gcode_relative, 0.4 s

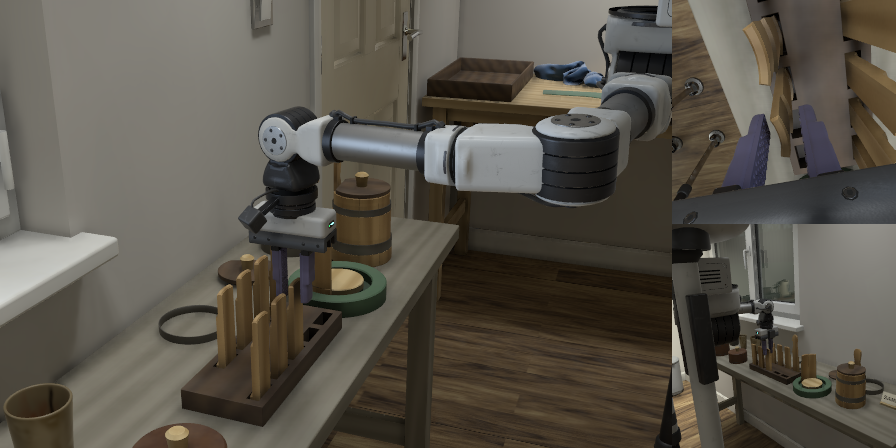R 662 320 127, 0 0 -100, 100 1 0, 26. Base. Camera 229 1261 613, 34 -87 -35, -93 -37 0

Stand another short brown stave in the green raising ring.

G91 G1 X-0.1 Y0.0 Z0.0 A0.1 B-0.3 C0.0 S0.0
